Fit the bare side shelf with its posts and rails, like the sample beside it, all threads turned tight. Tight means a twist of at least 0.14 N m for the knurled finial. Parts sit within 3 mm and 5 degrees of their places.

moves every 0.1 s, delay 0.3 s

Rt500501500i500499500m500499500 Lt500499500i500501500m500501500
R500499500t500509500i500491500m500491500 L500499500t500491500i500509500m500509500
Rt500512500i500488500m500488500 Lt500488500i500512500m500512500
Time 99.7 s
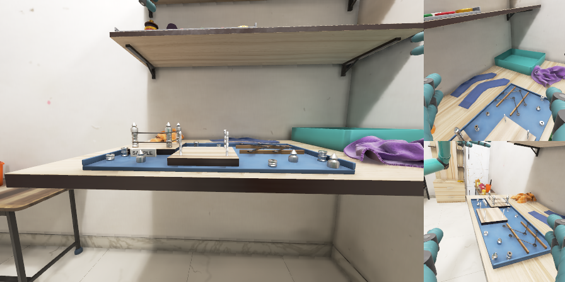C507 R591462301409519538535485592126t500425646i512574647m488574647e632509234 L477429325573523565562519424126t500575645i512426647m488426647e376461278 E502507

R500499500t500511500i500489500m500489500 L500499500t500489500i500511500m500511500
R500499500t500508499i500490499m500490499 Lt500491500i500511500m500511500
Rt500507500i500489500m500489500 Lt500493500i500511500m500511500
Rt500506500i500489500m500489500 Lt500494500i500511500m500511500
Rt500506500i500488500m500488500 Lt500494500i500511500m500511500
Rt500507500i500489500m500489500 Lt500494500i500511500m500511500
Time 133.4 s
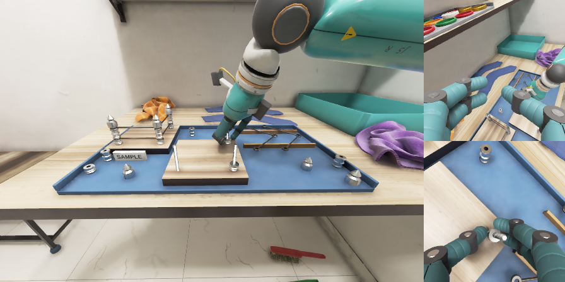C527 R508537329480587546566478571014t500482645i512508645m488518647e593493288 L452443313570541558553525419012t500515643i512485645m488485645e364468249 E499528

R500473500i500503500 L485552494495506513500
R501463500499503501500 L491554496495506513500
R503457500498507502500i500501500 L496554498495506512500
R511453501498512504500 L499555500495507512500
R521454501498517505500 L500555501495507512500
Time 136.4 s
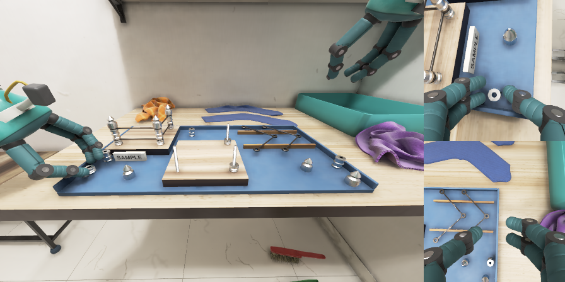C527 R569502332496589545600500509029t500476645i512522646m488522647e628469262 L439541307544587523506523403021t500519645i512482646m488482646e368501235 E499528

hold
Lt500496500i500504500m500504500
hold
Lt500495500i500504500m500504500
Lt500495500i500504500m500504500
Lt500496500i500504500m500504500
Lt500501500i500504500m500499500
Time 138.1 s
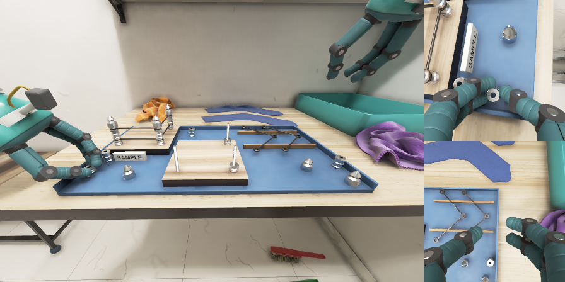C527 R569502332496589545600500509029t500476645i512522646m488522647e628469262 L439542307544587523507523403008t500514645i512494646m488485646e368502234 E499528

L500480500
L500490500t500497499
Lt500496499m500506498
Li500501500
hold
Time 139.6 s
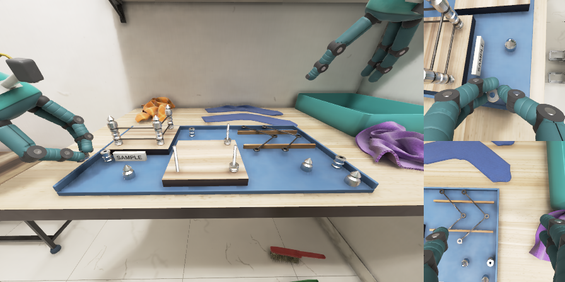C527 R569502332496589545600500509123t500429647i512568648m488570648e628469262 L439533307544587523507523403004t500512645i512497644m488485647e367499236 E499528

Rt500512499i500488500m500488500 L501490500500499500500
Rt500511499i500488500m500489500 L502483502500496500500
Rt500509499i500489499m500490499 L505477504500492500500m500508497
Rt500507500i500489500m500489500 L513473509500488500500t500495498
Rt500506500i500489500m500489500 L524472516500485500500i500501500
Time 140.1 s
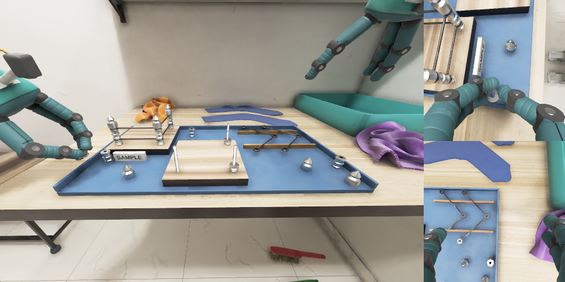C527 R569502332496589545600500509117t500432646i512567647m488566647e628469262 L439531307544587523507522403004t500512645i512497644m488485647e366498237 E499528

Rt500506500i500488500m500488500 L535475521500484500500
Rt500506500i500488497m500488497 L543480522500484500500t500494498e532506555
Rt500507500i500488492m500488493 L548486516500485499500e539509554
Rt500508500i500487486m500487487 L552491505500486499500e543509549
Rt500509498i500488487m500488487 L551495491500487500500e544508542
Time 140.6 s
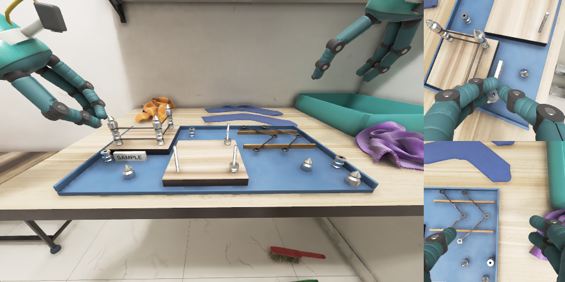C527 R569502332496589545600500509090t500444646i512550647m488550647e628469262 L449518313538587533529522407004t500512645i512498644m488485647e371495252 E499528

Rt500509494i500489491m500490490 L547497477501487500500m500509497e540500535
Rt500510491i500490496m500490495 L539502470500487500500e532490530
Rt500510488i500491499m500491499 L530506470500486499500t500494497i500501500e526486526
Rt500512489i500495500m500495500 L519510478500488499500t500493497e520487519
Rt500509492i500496500m500496500 L510513488499490500500e511490511
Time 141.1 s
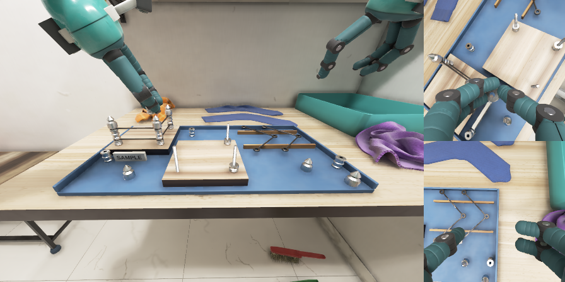C527 R569502332496589545600500509058t500456644i512530632m488530632e628469262 L475513313528586542552523418003t500512645i512498644m488485647e394498277 E499528

Rt500507497 L504513495499494500500e503493505
Rt500506499 L501510499m500510496e497494501
Rt500505500 L499507500e496497499
Rt500504500 Le498498499
Rt500505499i500498499m500498499
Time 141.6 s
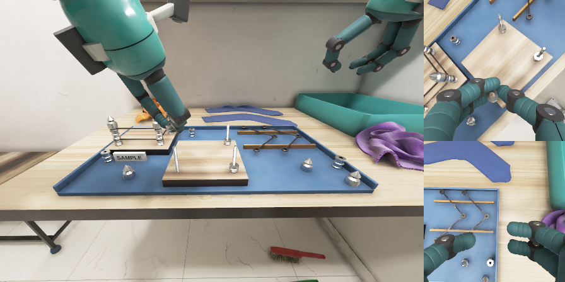C527 R569502332496589545600500509034t500471629i512521631m488522631e628469262 L485518303519586546567523430003t500512645i512499644m488485647e403492286 E499528

Rt500501500i500499500m500499500
Rt500502499i500498499m500498499
Rt500500501i500501500m500501500 L500502500500499501500
Rm500501500 L501505499501499503500e505495505
L501506498502500504500e505492506
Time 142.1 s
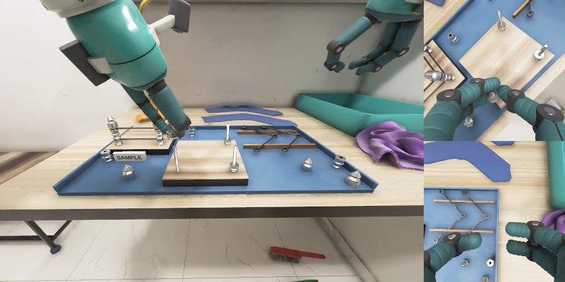C527 R569502332496589545600500509026t500478629i512520630m488520630e628469262 L484520303519587546567522429003t500512645i512499644m488485647e402491286 E499528

L501506499e501493503
L500507500e499496501
Rt500500499 L500506500
L500505500
L500505500
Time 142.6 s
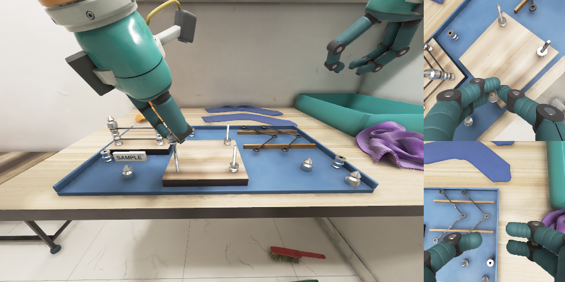C527 R569502332496589545600500509026t500478630i512521630m488521630e628469262 L485523303516586548567527430003t500512645i512499644m488485647e403488288 E499528

L500505500
hold
L500500500
hold
hold
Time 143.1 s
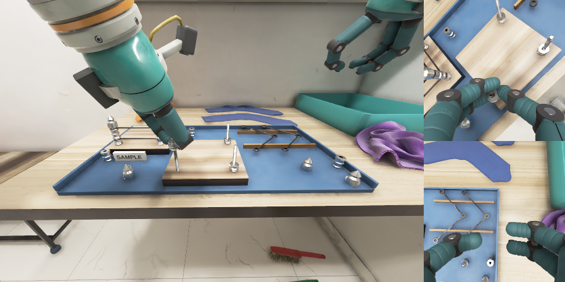C527 R569502332496589545600500509026t500478629i512521630m488521630e628469262 L485525303516586548567526430003t500512645i512499644m488485647e403489287 E499528

L500507500
L500515500
L500518500
L500517500
L500516500
L500515499
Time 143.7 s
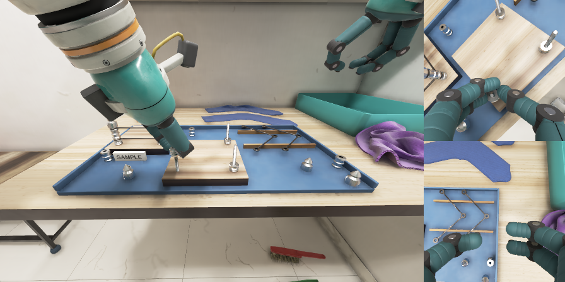C527 R569502332496589545600500509026t500478629i512521630m488521630e628469262 L485530303516587548567526430003t500512645i512499644m488485647e403491286 E499528

L500511500
L500507500
L500504500
hold
hold
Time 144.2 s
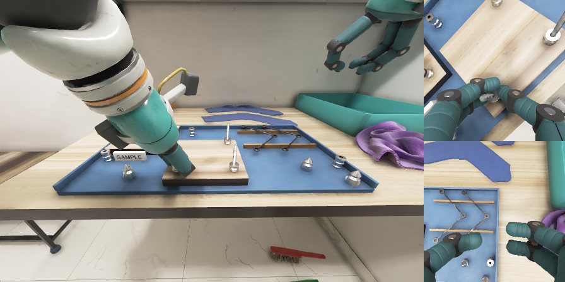C527 R569502332496589545600500509026t500478629i512521630m488521630e628469262 L485537303516586548567526430003t500512645i512499644m488485647e402495284 E499528

hold
R494511508494501500500t500501500m500499500 L499500500t500497499m500505499
R489522516487502500500t500503499i500498499m500498499 L499499500t500501500m500501500
R486533521482502499500t500501500i500499500m500499500 Lt500502500i500498500m500499500
R486540520480503499500t500502499i500498499m500498499 Lt500503500i500497500m500497500
R489542515481503499500t500504498i500497499m500497499 Lt500503499i500495500m500496499
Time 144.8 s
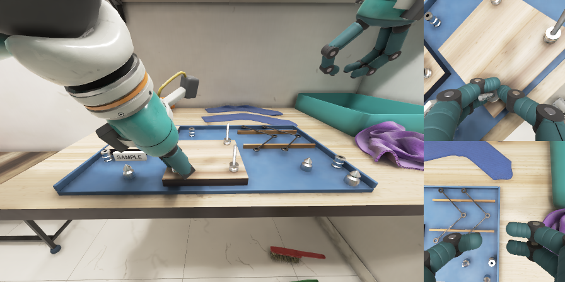C527 R566506336497593536600501507025t500478629i512521630m488520630e623473268 L484538303516586548567526430004t500512645i512499644m488485647e401496284 E499528

R493540510483503499500t500500501i500500501m500500501 L500499500t500508500i500486501m500492500
R497533505487502499500 L501493500t500512500i500483502m500493500
R499526502491501499500 L501486500t500508501i500485502m500497500
R500517501496501499500 L500479500t500503500i500490501
R500511500 L500473500
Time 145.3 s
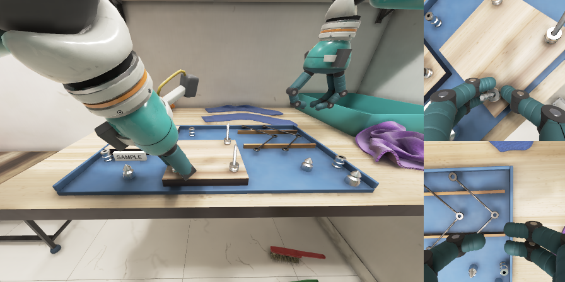C527 R562526342499600506600501502021t500481628i512519630m488519630e610480281 L484537303516587548567526430016t500518645i512491645m488479647e402496284 E499528

R500505500 L500463501499497499500t500499500
L498455504499493497500e505469512
L493453511498488496500e498457510
L487455519497484495500e490451504
L480464528497483494500e482463495
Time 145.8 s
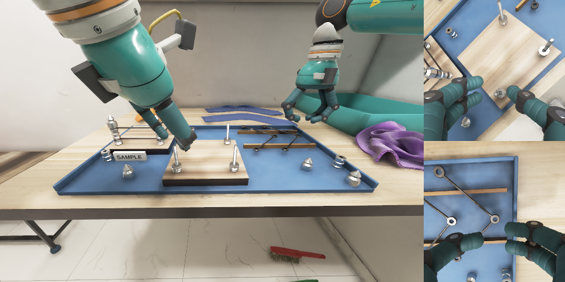C527 R561533342500600500600500501023t500480630i512519631m488519631e606484283 L485521303515587548569525432029t500524645i512478646m488477647e403489288 E499528

L472474535497483494500e476480488
L465485537498484494500e472491483
L460494534498485495500
L455498529498486495500
L451499522499487495500
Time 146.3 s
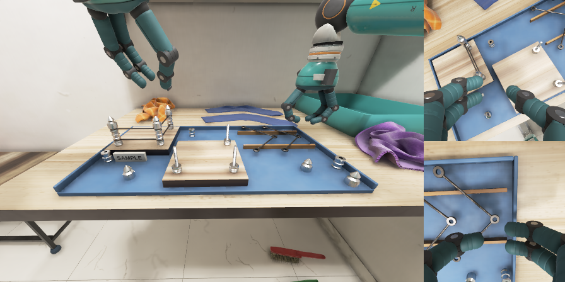C527 R561533342500600500600500501023t500480630i512519631m488519631e606484283 L474502317510588547588514455029t500523645i512478646m488477647e396470288 E499528

L448500516499487496500
L449500510498488496500
L454500506499489496500e477497470
L462500503499491497500
L479500501
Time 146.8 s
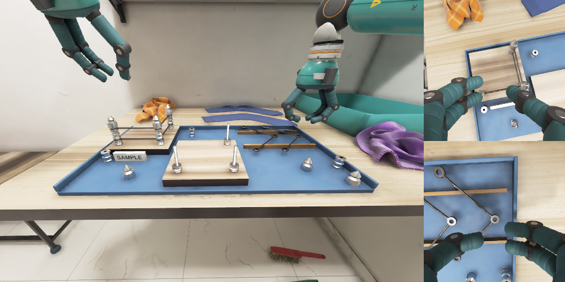C527 R562533342500600500600500501023t500480630i512519631m488519631e606484283 L448501330506589546598504479029t500523645i512478646m488477647e380467274 E499528

L494500500
hold
L500500501
R500502500
R499511501 L500500500
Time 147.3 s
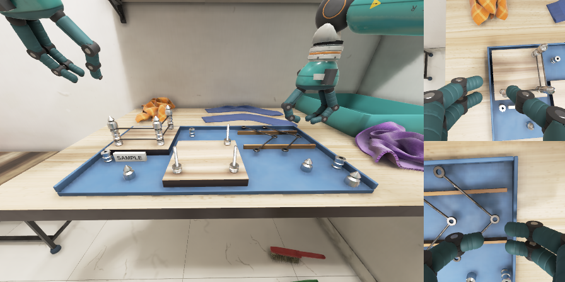C527 R562533342500600500600500501023t500480630i512519631m488519631e606484283 L435501331505589545599500489029t500523645i512478646m488477647e371465263 E499528

R499522502
R500522502
R500517501
R499512500
R500510500
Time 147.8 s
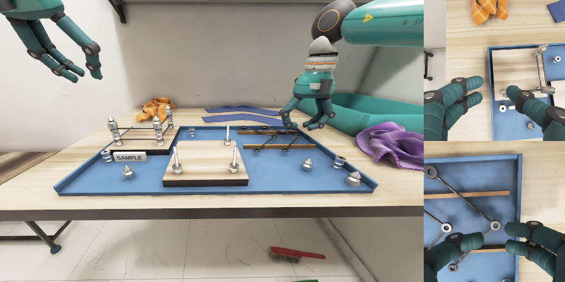C527 R561539343500600500600500501023t500480630i512519631m488519631e605486283 L434501331505589545599500489029t500523645i512478646m488477647e372465263 E499528

hold
R500502500
hold
hold
Rt500504500i500496500m500496500
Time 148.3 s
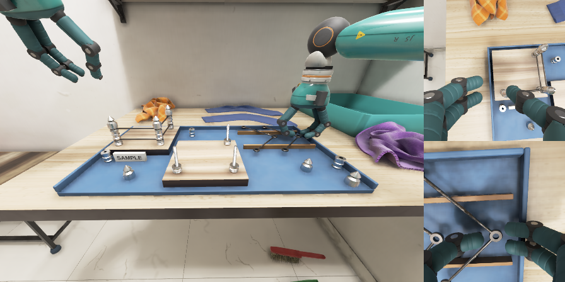C527 R561545343500600500600500501023t500480630i512519631m488519631e605489282 L435501331505589545599500489029t500523645i512478646m488477647e372465263 E499528

Rt500505500i500495500m500495500
Ri500495500m500495500
Rt500503500i500495500m500495500
Rt500503500i500495500m500495500
Rt500503500i500495500m500495500
Rt500504500i500495500m500495500
Rt500504500i500495500m500495500
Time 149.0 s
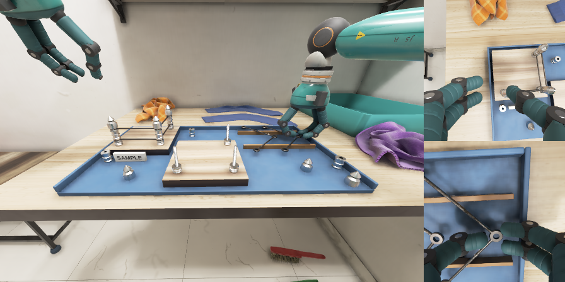C527 R561545343500600500600500501013t500484630i512514631m488514631e605489282 L435501331505589545599500489029t500523645i512478646m488477647e372465263 E499528

Rt500501500i500495500m500495500
Rt500500499i500499499m500498499
Rt500503497i500497497m500497497
hold
R500499500t500505498i500496498m500496498
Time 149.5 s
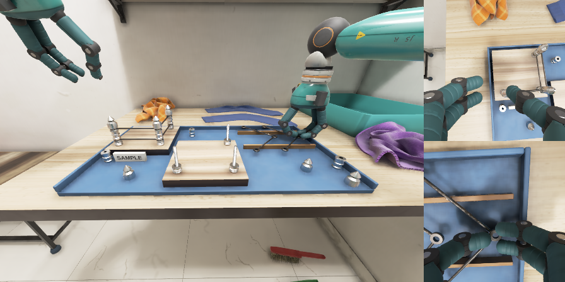C527 R561545343500600500600500501005t500487630i512509632m488509632e605489282 L435501331505589545599500489029t500523645i512478646m488477647e372465263 E499528

R500494500t500505498
R500488500i500495498m500495498
R500481500t500506496m500495497
R500478500
R500485500t500507496i500495497m500495497
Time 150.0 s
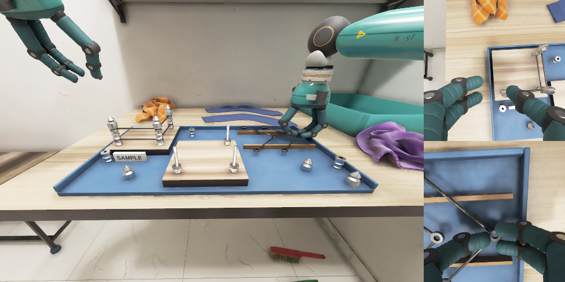C527 R561544343500600500600500501005t500487630i512509631m488509631e605488282 L435501331505589545599500489029t500523645i512478646m488477647e372465263 E499528

R500494500
hold
hold
R500494500499501501500
R499486500500502501500
